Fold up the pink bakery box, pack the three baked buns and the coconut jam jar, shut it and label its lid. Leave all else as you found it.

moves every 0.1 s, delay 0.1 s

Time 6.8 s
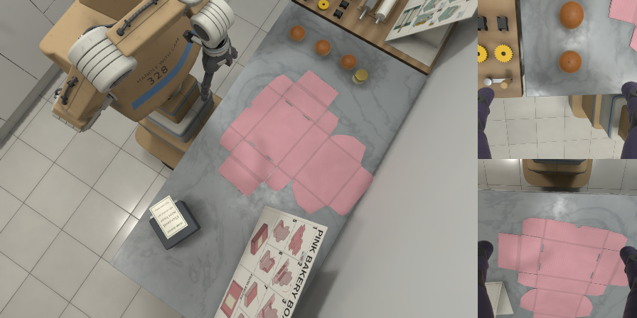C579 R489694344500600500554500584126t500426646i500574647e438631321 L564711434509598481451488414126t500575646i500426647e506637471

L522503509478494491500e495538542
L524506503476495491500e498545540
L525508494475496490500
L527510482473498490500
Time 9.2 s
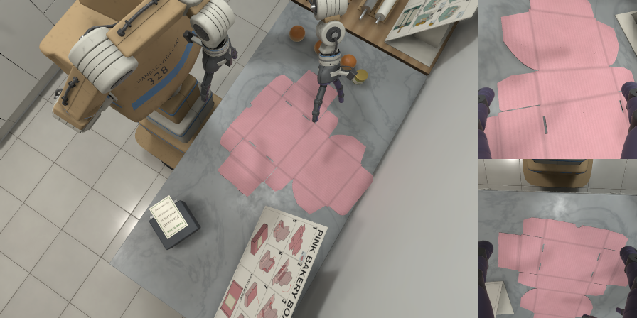C579 R489694344500600500554500584126t500426646i500574647e438631321 L574734336516571432429460442126t500575646i500426647e545683436

L498498500
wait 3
L497497500
hold
hold
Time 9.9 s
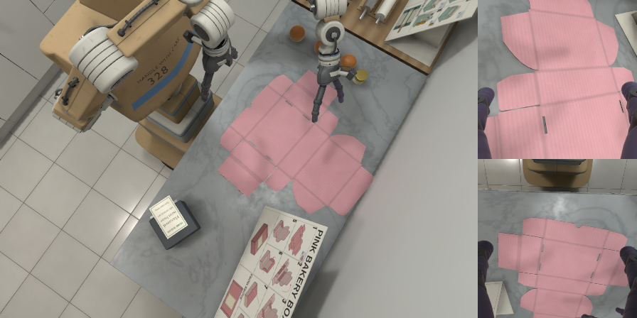C579 R489694344500600500554500584126t500426646i500574647e438631321 L573734336516571432429460442126t500575646i500426647e545683436

hold
R498507495502500499500t500508500i500492500e502502483 L499501500t500492500i500508500
R498515490504500497500t500512500i500488500e503503462 L499504501t500488500i500512500
R499524484507500495500t500511500i500489500e503508445 L500508501t500489500i500511500
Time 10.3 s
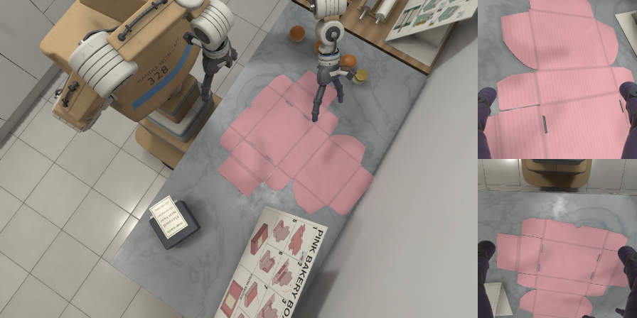C579 R489696343501600501554498584122t500430647i500569647e438631319 L573734337516571432429460442122t500570646i500431647e545683436

R499529481509500494500t500508499i500490499e501513440 L500509501t500492500i500511500
R499532480510500494500t500506500i500489500e500520439 L501511502t500494500i500511500
R499532480510500493500t500505500i500489500e499525443 L501511502t500495500i500511500
R499533480510500493500t500506500i500488500 L501511503t500494500i500511500
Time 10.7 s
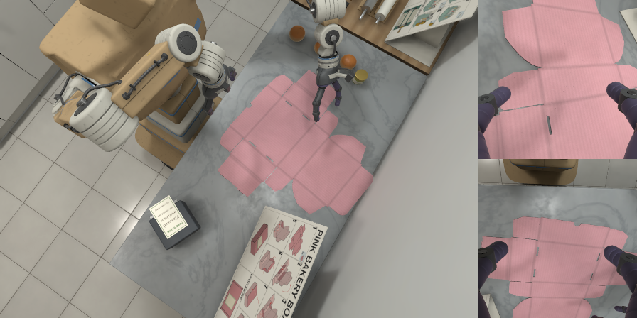C579 R489709336508599514554484583096t500442646i500555647e438636295 L574739337516571432429460442096t500558646i500445647e545685437

R498534479510500494500t500507500i500490499 L501510503500499500500t500493499i500510498
R498533479510500494500t500508500i500496500 L501510502t500493500i500504500
R499534479510500493500t500508500i500497499 L501511502t500492500i500504499
R499533479509500493500t500503500i500498500 L501511502t500496500
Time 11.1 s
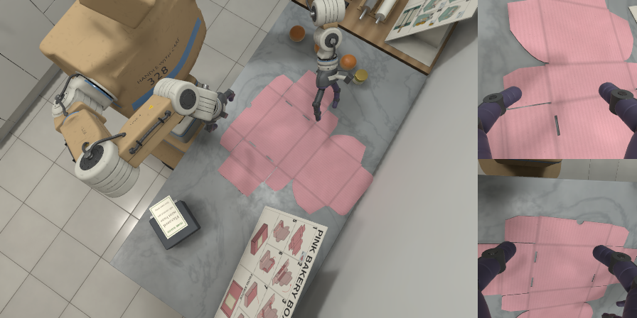C579 R490723328517595528551467579078t500451646i500545646e436649274 L575744338516572432429460441078t500550646i500455646e545688437

R499534479509500494500t500504500i500485497 L501511502t500496500i500515498
R499533480509500494500t500501500i500499499e482535470 L501511502t500499500i500501500
R499534479510500494500t500503499e480535474 L501511502t500498499
R500534479510500493500t500507499i500494499e478537476 L501511503t500493500i500506499
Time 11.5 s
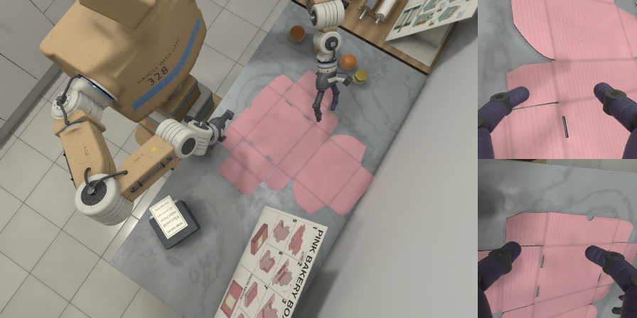C579 R490738319526588540548453574067t500455646i500538645e430664259 L576749339516571432429460441067t500546646i500462645e545691438

R500533480509500493500t500502499i500503501e479537480 L501510503t500482498i500524494
R499527484507501495500i500504500e483532485 L501508502t500500499i500496500
R499519488506501496500e487523491 L500506502
R499510494i500503500e493512495
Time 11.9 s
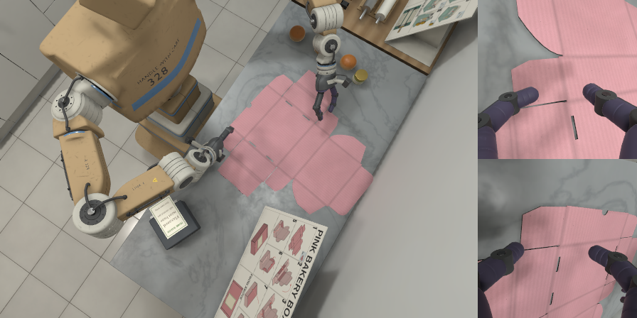C579 R491750312532580550544440567067t500457645i500541645e421679251 L577754339516572432429460441052t500537645i500468644e545693438

R499503498t500499500e498505498 L499500501i500493500
hold
hold
hold
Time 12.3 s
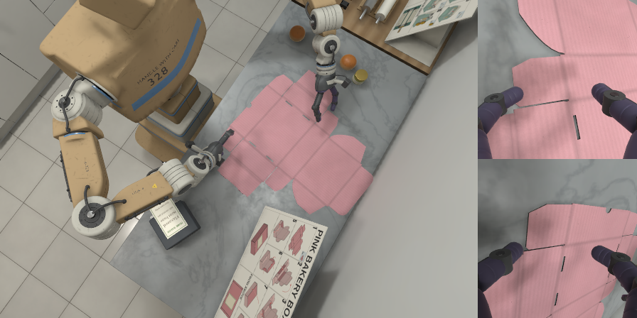C579 R491752311534579552543438566070t500457645i500543645e419682250 L577755340516572432429460441069t500543645i500457645e545694438

hold
R499498501
R498497502
hold
R499498501 L499498501
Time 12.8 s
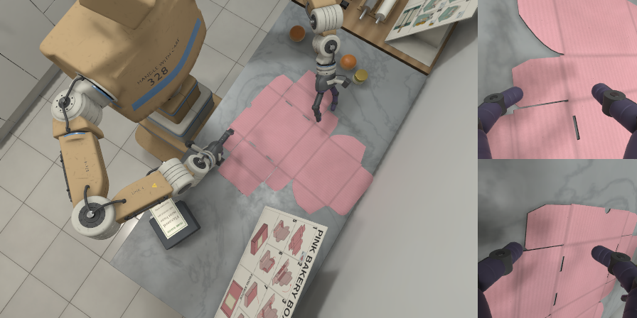C579 R490752311534579551543439566070t500457645i500543645e419681250 L577755339516572432429460441070t500543645i500457645e545694438

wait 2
R502504502 L501503504
R504509503499500500500 L503508507500500501500
R506513503499500501500 L503512508
R507513502499500501500 L501512507500501501500
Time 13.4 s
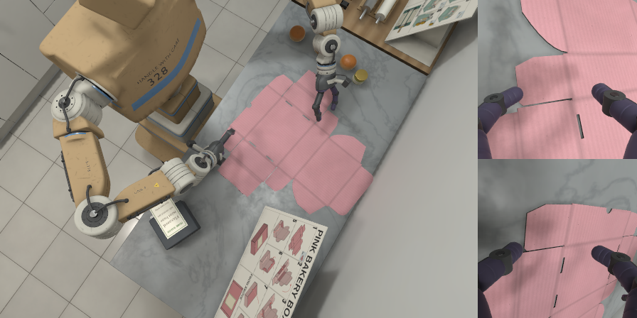C579 R492754312533579551543439566070t500457645i500543645e421682250 L578756341516572432430460441070t500543645i500457645e545695439

R505511502 L498510505500501501500
R502506501499500500500 L497505502
R500503500
Rt500498500
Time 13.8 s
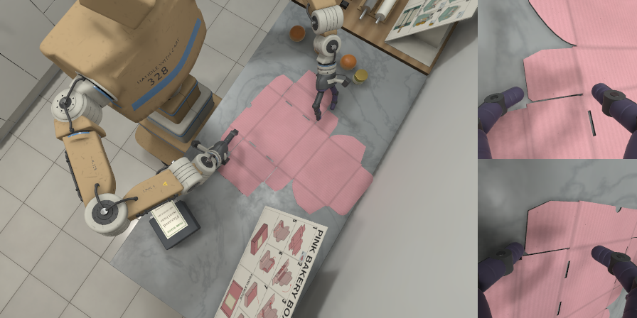C579 R494758312532580550544440567068t500458645i500543645e424684252 L579760342515571432429459442069t500543645i500458645e545697440

Rt500497500
Rt500496500 Li500498501
R501501501t500495501
R503501501500500500500 L494503500501500502500
R505501501t500494501 L491502500501500503500i500497501
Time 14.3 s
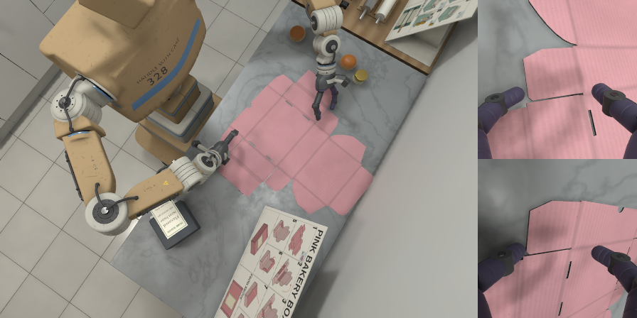C579 R494758312532581550544441568067t500459644i500543645e425684252 L579760343515572432429460442068t500543645i500459645e545697440

R500501501 L485502502502500505500
R492500500502500498500t500493501 L480502504503500507500i500497501
R483500499503500497500 L476502506505500508500i500496501
R478500496503500498500t500492501 L473501507505500509500
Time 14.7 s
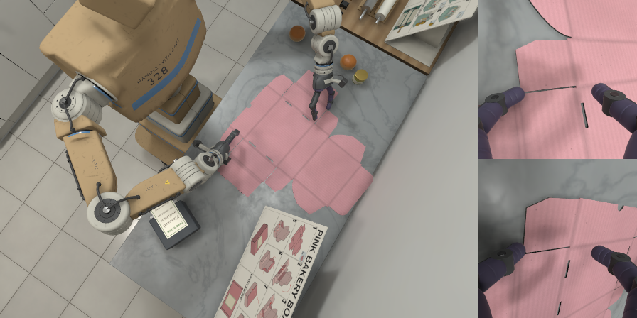C579 R494758312532580550544441568067t500459644i500543645e425685252 L575760343512574434431458441068t500543645i500459645e545696440

R476501491503500499500t500492500 L471501505505500509500i500495501
R478501485503500499500t500491500 L470502502505500509500i500495501
R483501479501500500500 L472502498504501508500
R489502474499500501500t500490500e485496496 L475502496504501507500
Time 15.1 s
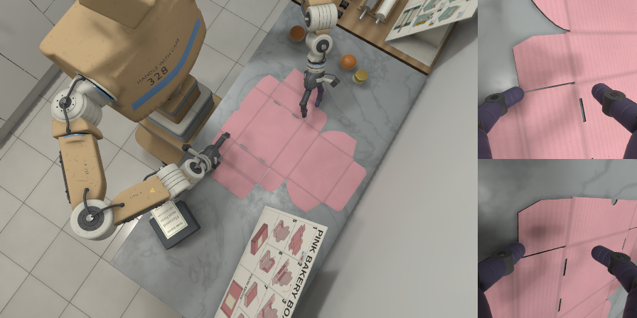C579 R486758309535578553542437565068t500459645i500543645e414686248 L564759345505579439436455438069t500543645i500458645e545694440

R495502477498500502500 L481503496503500505500i500496501
R498502481498500502500t500489500 L487503497501500504500i500496501
R498501489
R495500495500500500500 L497503499
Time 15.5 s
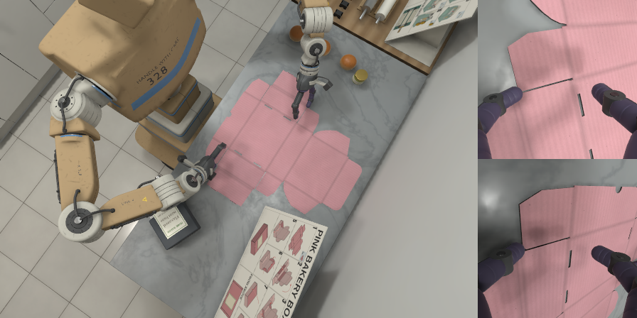C579 R484758300533579551543439566068t500459644i500543645e410685247 L558759344500581442438454436070t500543645i500456645e545693437

R490498499501500499500t500489501 L502500499499500500500
R487494500502500499500 L506497499498500499500
R488491500502500499500t500491500 L507492499498500498500i500497501
R491489500 L505489501
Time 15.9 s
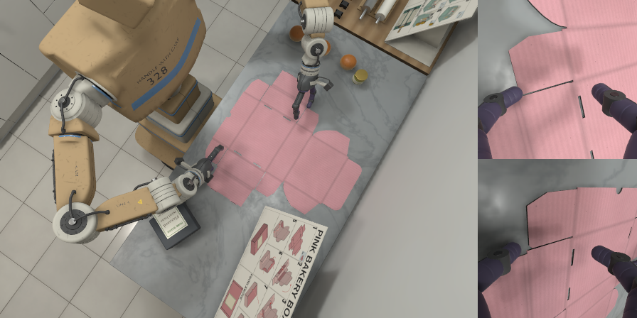C579 R481757299534578552542438566073t500453645i500543645e406685246 L559759343500581441437454437071t500543645i500456646e545693437

R495491500t500501500 L502491502i500502499
Rt500507500 L500495501499500500500i500503499
Rt500508500
Rt500506500
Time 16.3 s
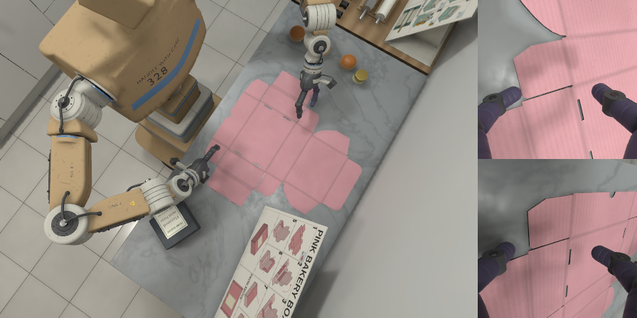C579 R479754299535578553542437565076t500450645i500543645e403684246 L561756343501580440437454437071t500543645i500456646e545691438

R499499500t500506496i500494492 L499499502t500497496i500506492
R501500497498500501500t500510492i500488485 L498499506502499500500t500492492i500512485
R503501492496500503500t500512486i500489487 L497500511505499501500t500489486i500512487
R505502486493500505500t500510489i500490492 L497501517509499502500t500490489i500510492
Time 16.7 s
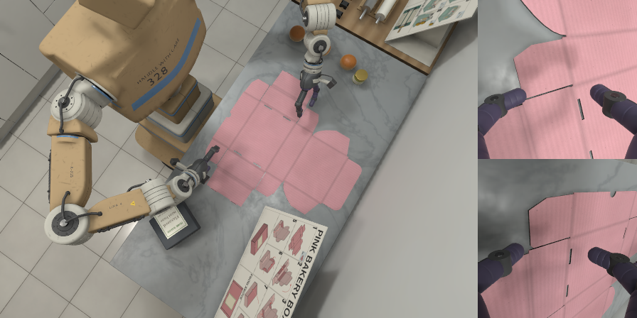C579 R479754298534578552542438566059t500460641i500536638e403684246 L560756344501581441437455437059t500539641i500464638e545691438

R507503480490500506500t500506494i500492498 L497502522511498503500t500494494i500509498
R508503478489500506500t500503498 L496502525512498504500t500497498i500506499
R508504479489500506500t500503499i500496500 L495503525513498504500t500497499i500504500
R508504479489500507500t500505500 L495502525513499503500t500494500
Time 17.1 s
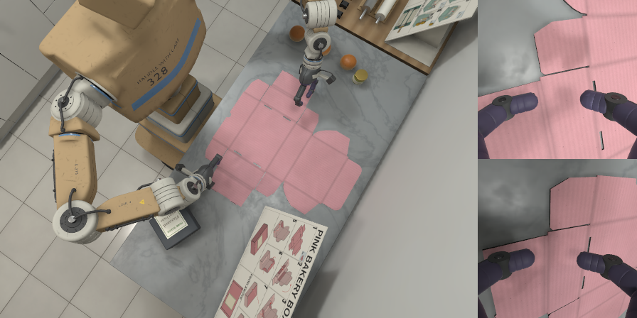C579 R482756290528586543547449572038t500471631i500525631e410680248 L559757352499588452440461430037t500529630i500475631e545688438

R508504479489500507500t500505500 L495503524513499503500t500498499i500507498
R508504479489500507500 L495503525513498504500t500497500i500501500
R508504479489500507500 L495503525513498504500t500497499i500506498
R509504478488500506500e529489515 L495502524513498503500t500498501i500497501e498487489
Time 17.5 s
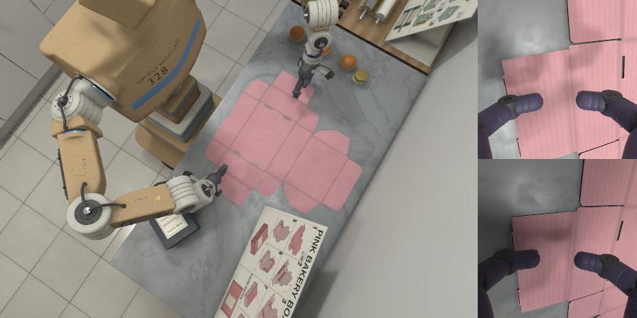C579 R486759280518594530551465579031t500476630i500523631e420676251 L558759363496595469444472422029t500525630i500480630e545685436

R508505480489500506500 L495504523512498503500e498484489
R506509486491500505500 L496508517509499502500e498491488
R504513492494500503500 L496512510507500502500e499497487
R503514498497500501500 L496513503e500503489
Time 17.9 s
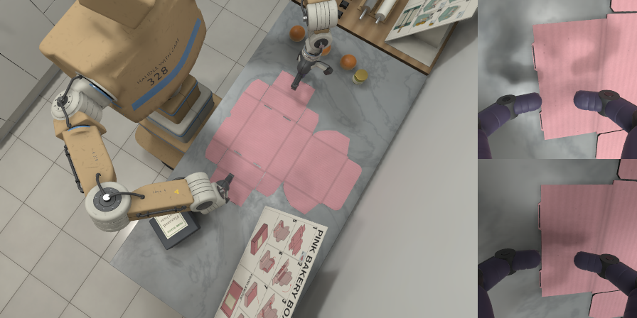C579 R489762272510598516553481583030t500477630i500523631e430673257 L556762372493598484447483417029t500523630i500478631e544680433

R501513501 L497511500e500505492
R501507504 L496507497e500504493
R501502506 L496502496
R502498506 L496498496
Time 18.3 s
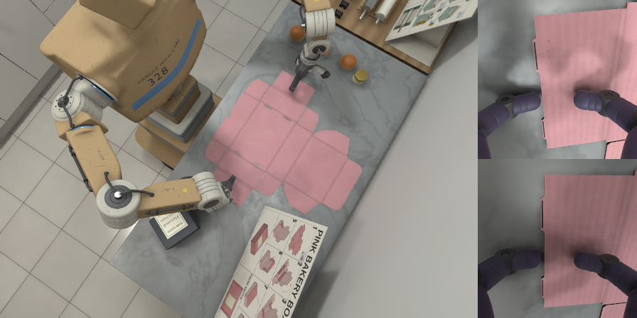C579 R490767271508599513553484583030t500477630i500523631e433676258 L555767372491599487447485417029t500523630i500477630e544681430

R501497505 L496497497
R501494504 L496495497499500500500
R501491504501500499500 L497492497498500501500i500503499
R502486505503500498500t500503499 L497487497497500502500i500505499
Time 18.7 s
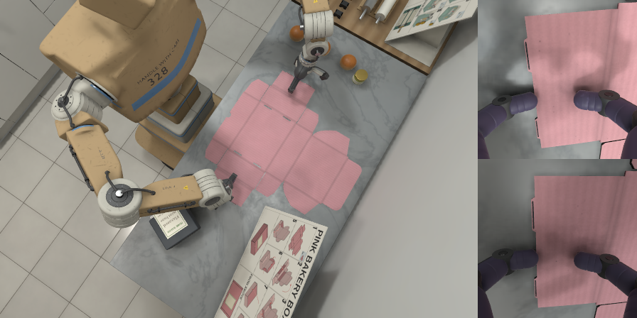C579 R491766273508599513553484583033t500474631i500523631e434675258 L554766371491599487447485417033t500523630i500473632e544680429

R503483507504500497500t500504498 L496482495497500502500i500507498
R505478510t500506498 L493477492497500501500i500509497
R507475513t500508497 L491475488498500501500i500511496
R508477515t500509497 L490477486i500514496e496485489
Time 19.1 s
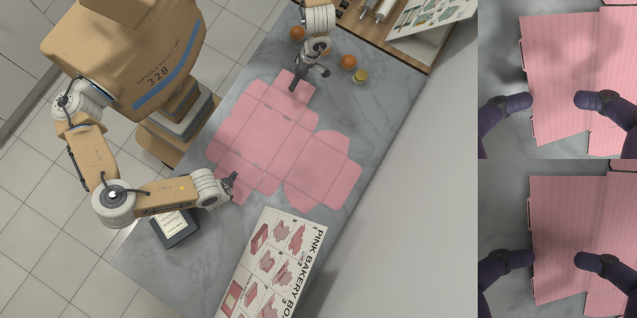C579 R492760274511598516553480582036t500471632i500523631e432673258 L553760370490598484448481417038t500523631i500468633e544678431

R508482515t500510496 L490483486i500516495e495484487
R503494507t500510497 L495493493i500517495e498494494
R497504498t500508498 L500504502i500516496e501503502
R492513490 L505513510i500512498
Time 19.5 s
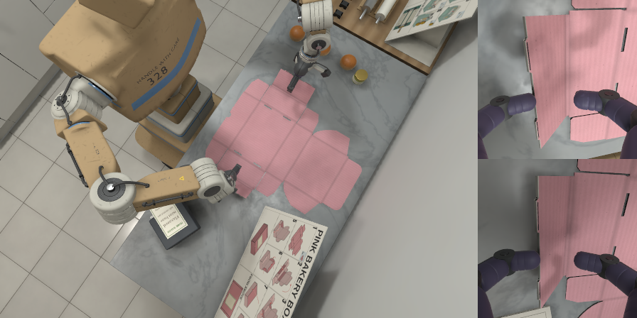C579 R494753278511598516553480583029t500478628i500523631e434669260 L551753366489598484448481417031t500523631i500475629e542672428

R490515486 L508516513
R491508487t500501502 L508509512i500506502
R496498489499500500500t500500502 L508499507500500498500i500502502
R511490494496500499500t500496502 L510490492501500496500i500494503
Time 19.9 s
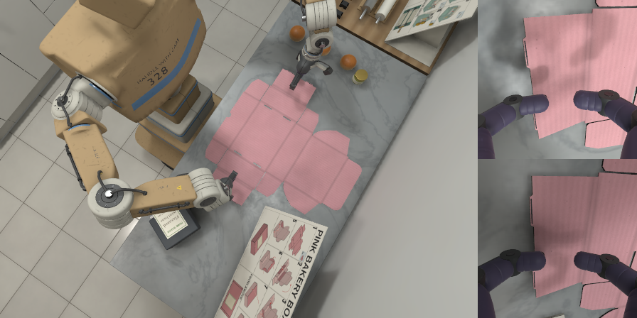C579 R491758273511598517553480582025t500482628i500523631e431672257 L554758371489598483448480417021t500523631i500486627e543675431

R529488499495500498500t500496501 L512488475500500494500i500492502
R543492501495500496500t500496501 L517492461499500493500i500493502
R549497501494500494500 L520497456497500492500
R547504501494500493500 L519504456496500492500
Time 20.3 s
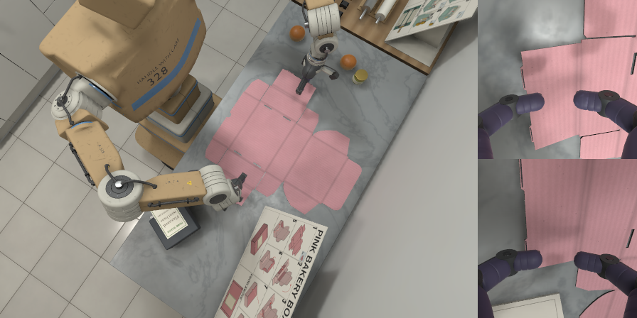C579 R502754271513598512552483584029t500477630i500523631e439670263 L560755362496599483446484417027t500523631i500479630e541673422

R541509503495500493500 L515509461496500493500i500499500
R530512504496500495500 L509512471497500495500i500499500
R519512504497500496500 L504512481498500496500
R508507503 L500508492
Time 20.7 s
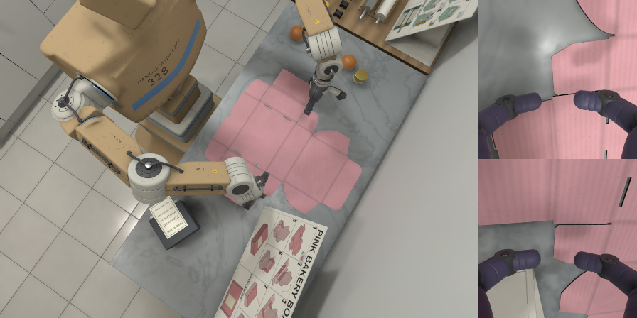C579 R520758272521598505551485585030t500476630i500523631e451675273 L567758346504598479445485418029t500523631i500478631e537676407

R501502502
hold
L499498501
hold
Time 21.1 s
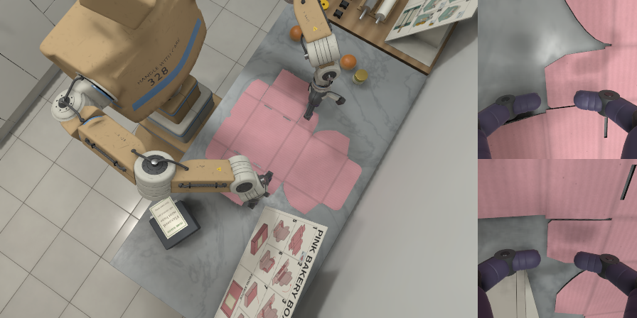C579 R522760272523597504551485585030t500476630i500523631e452677274 L568760343506597478445485418029t500523631i500477631e537678405

hold
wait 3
L498499502
R497499500
hold
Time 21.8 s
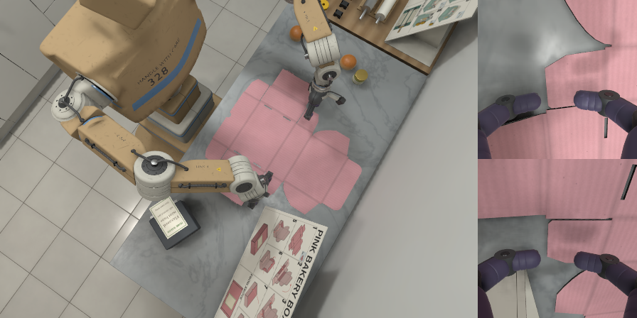C579 R522760272523597504551485585030t500476630i500523631e452677274 L568760343506597478445485418029t500523631i500477631e537678405

L498499501
hold
R499503502 L498504500
R500512504e506507506 L497512499
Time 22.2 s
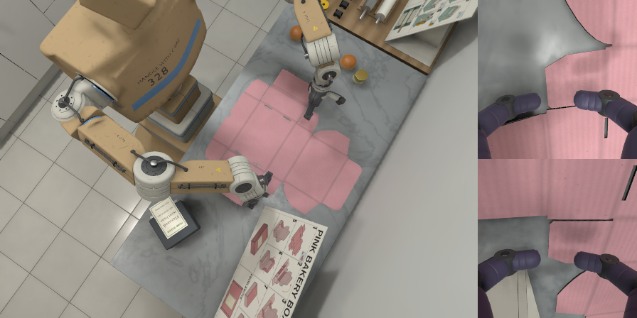C579 R522760272523597504551485585030t500476630i500523631e452677274 L568760343506597478445485418029t500523631i500477631e537678405

R501517505 L496517498
R501515505 L496515497
R501509505 L496509496
R502502507 L494502495
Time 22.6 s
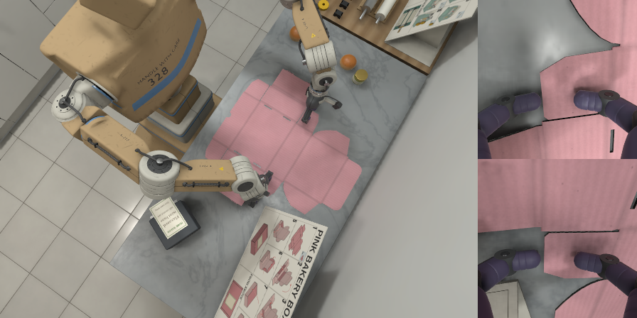C579 R523767274522597504551485585030t500476630i500523631e453680275 L567767342505597478445485418029t500523631i500477630e537682404

R503497508 L493497495
R502492507 L495492496499500500500
R502487506t500502500 L495487496
R502482507t500504499 L495483496i500505499
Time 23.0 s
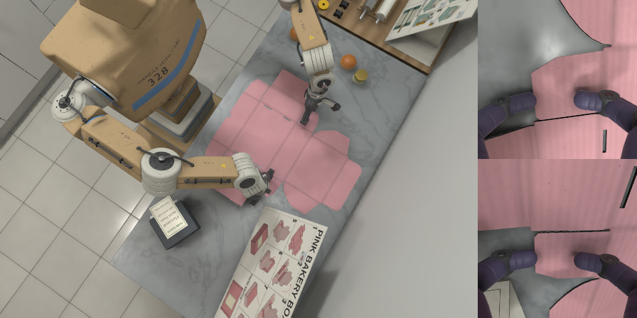C579 R524765275522597503551485585034t500473631i500523631e455680277 L566765340506597478445485418034t500523631i500472632e536682402

R503479508t500505498 L494480494i500507498
R504478511t500507497 L492477491i500509497
R507477516502500499500t500508497 L489476487499500501500i500512496
R510478521504499498500t500509497 L486478482497501502500i500513496
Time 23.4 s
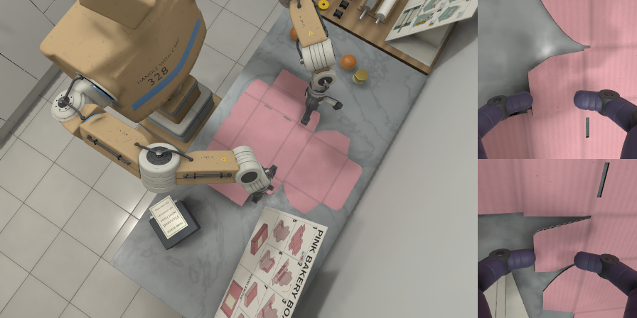C579 R525757277523597503551485585035t500472631i500523631e455676279 L565757338506597478445485418037t500523631i500469633e535677401

R512481526506498496500t500509497 L483481478494502504500i500515495
R514487528509498494500t500509499 L480487475491503506500i500516496
R514495528512497493500 L479495474488503508500i500512499
R513501526516497491500t500500503 L481501475485503510500i500505502
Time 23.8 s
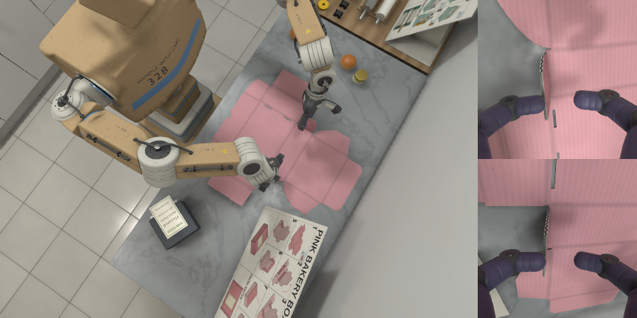C579 R531750287528595512548475584024t500483626i500523631e456673281 L559750329500595470444475421023t500523631i500484625e533674399

R512508525518496489500t500497503 L483508478482503511500i500499504
R512514522519496487500t500496503 L485515481481504512500i500496505
R508519517520496487500t500496502 L488519486480504513500i500494504
R504520511520496487500t500496502 L492520492479504513500i500493503
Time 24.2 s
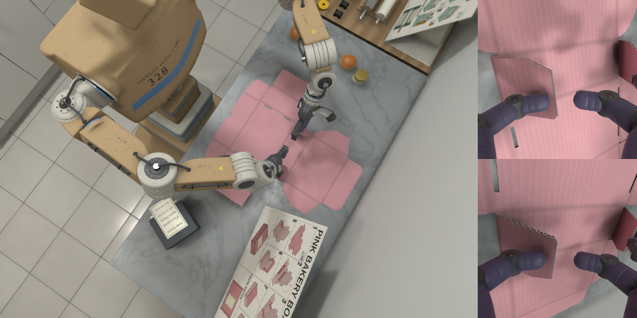C579 R537754297540584536538449577026t500480629i500523631e453681275 L552754319484584449446449433022t500523631i500485629e537683404

R501516505516497489500t500496501 L495515497483503510500i500493502
R499507502 L498507500i500494502
Rt500497501 Li500495501
R498499501501500499500 Li500495501
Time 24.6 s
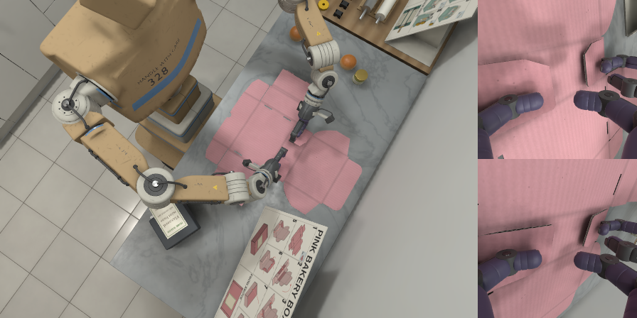C579 R539759299548571551529432568029t500477630i500523631e449694268 L551759317473572436451432445028t500523631i500479631e540694411

L498499501499500500500
Rt500498500 Li500496500
hold
R497496498499500502500 L500495504502499500500
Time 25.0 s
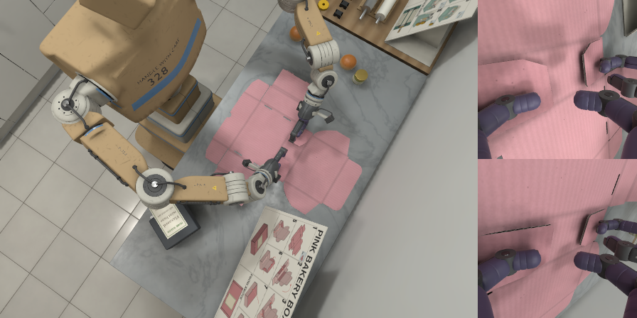C579 R539759299548571552528432567030t500477630i500523631e448694268 L550759317473571435451432445030t500523631i500477631e541695411

R494488493497501504500 L503487508505499499500
R489475488493502506500t500498500 L506475514509499497500
R483465484490502510500 L507465521513498495500i500499500
R476463485488502512500t500501500e501455509 L503463528516498494500i500502500
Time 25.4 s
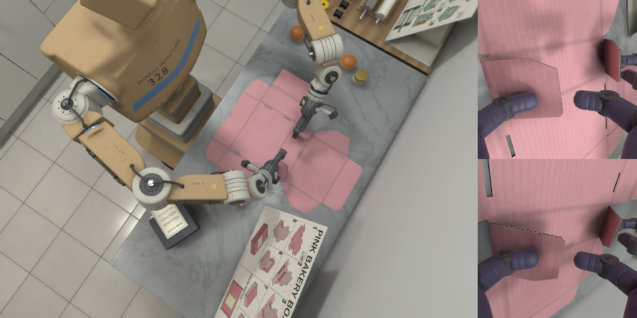C579 R536753295544577546534439571032t500475630i500523631e448688268 L553753321476578442450439439032t500523631i500474631e541689411

R468469490487502513500 L496469534517498494500
R460480496488502513500t500502500 L486480538516498495500
R454492503491501512500 L477492540514499496500
R451502508493500510500 L471502540513500497500
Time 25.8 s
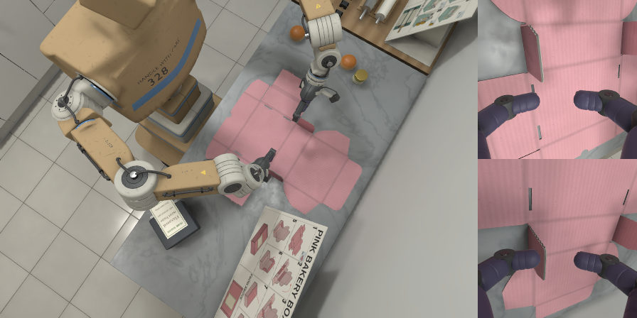C579 R522743291531590530545458579030t500476630i500523631e445672268 L551743335485590459448458426030t500523631i500476631e540674414

R449507511493500509500 L468506541512500498500i500501500
R449508512493500509500 L467508541511500498500
R449509513494500509500 L467509540510500498500
R451510512494500509500e491495495 L468510539510500499500e501496511
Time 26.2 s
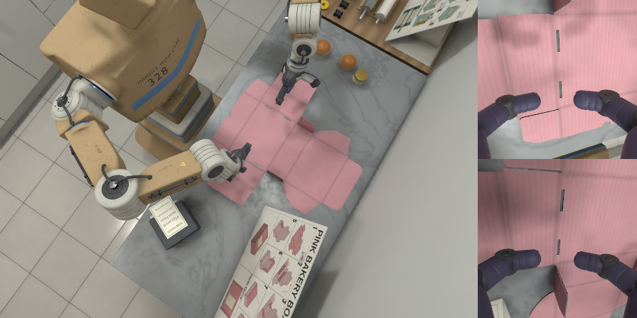C579 R502746295520596521550471582030t500477630i500523631e437669263 L539746352489596473447472420030t500523631i500477631e541672424

R452512512495500508500e493496496 L469512538510500499500e500496509
R457516510496500507500 L472517534508500499500
R464522508497500506500 L477522528506500499500
R473524506498500504500 L483524521504500500500
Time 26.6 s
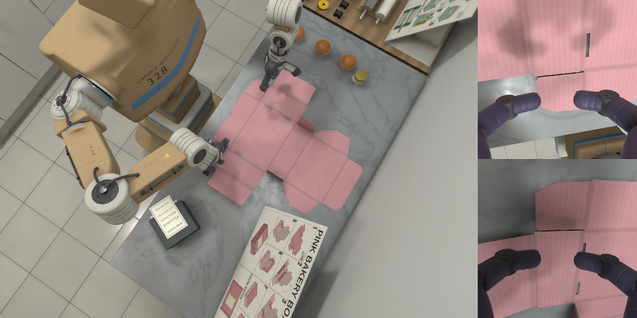C579 R483752299511598514553482583030t500477630i500523631e433668260 L527753367492598484447482417029t500523631i500477631e542671429

R484521505 L489520513
R491514503 L493514508
R495505501
hold
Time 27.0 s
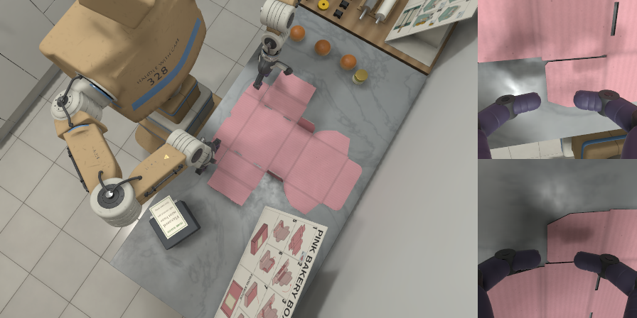C579 R477760301509599513553484583030t500477630i500523631e433673258 L523760372492599487447484417029t500523631i500477631e543676430

hold
L499499500
R500499501
hold
L500499500
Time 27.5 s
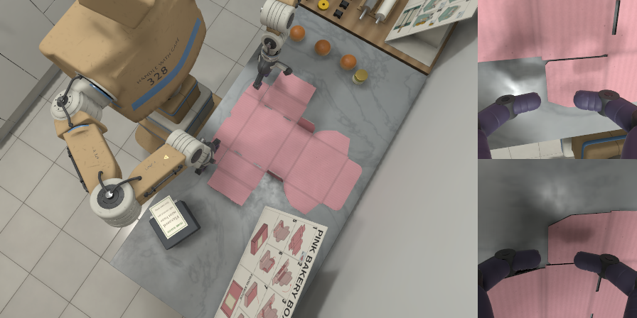C579 R477760301509599513553484583030t500477630i500523631e433673258 L523760372491599487447484417029t500523631i500477631e543676430

hold
L499499500
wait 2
R500508502 L498508498
R502516503 L498516496
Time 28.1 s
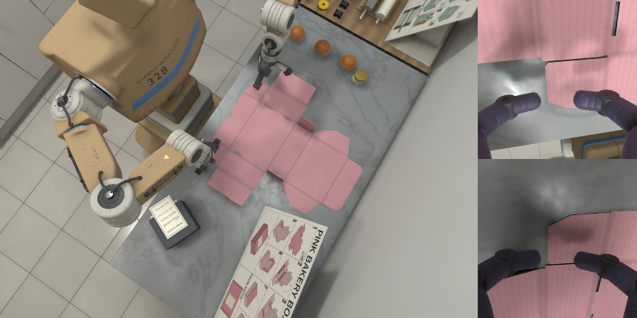C579 R477760301509599513553484583030t500477630i500523631e433673258 L523760372491599487447484417029t500523631i500477631e543676430

R502517503 L497517496
R502512504 L497512497
R502506506 L495506496
R503500508 L494500494
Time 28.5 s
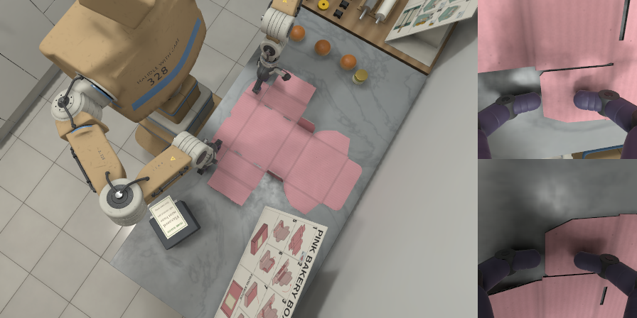C579 R478767302508599514553484583030t500477630i500523631e436677259 L523767370491599487447484417029t500523631i500477631e544680427

R503494507 L495495494500500500500
R502489506 L495489495
R502484506 L496485495
R503481506t500505498 L495482495i500507498
